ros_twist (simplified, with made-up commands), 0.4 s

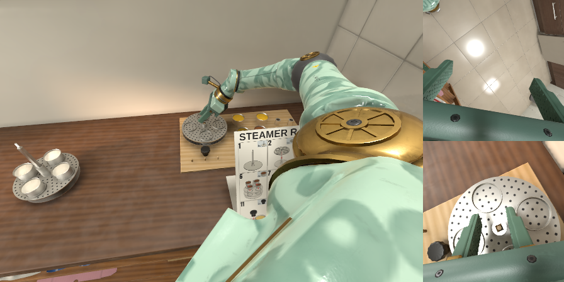R 498 -558 98, 53 31 -79, 51 -86 0, 36. L 348 206 329, -19 48 -86, 4 88 48, 110. Base. Head -53 46. Camera 86 -67 610, 42 -56 -72, -80 -60 0

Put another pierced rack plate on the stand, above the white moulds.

right_twist: {linear: {x: 0.000, y: 0.000, z: 0.000}, angular: {x: 0.00, y: 0.00, z: 0.00}}
right_gripper: {position: 0.036}
left_twist: {linear: {x: 0.001, y: 0.001, z: 0.000}, angular: {x: 0.00, y: 0.00, z: 0.00}}
left_gripper: {position: 0.110}
cmd_vel: {linear: {x: -0.013, y: -0.008}, angular: {z: -0.014}}
head: {pan: 0.00, tilt: 0.00}
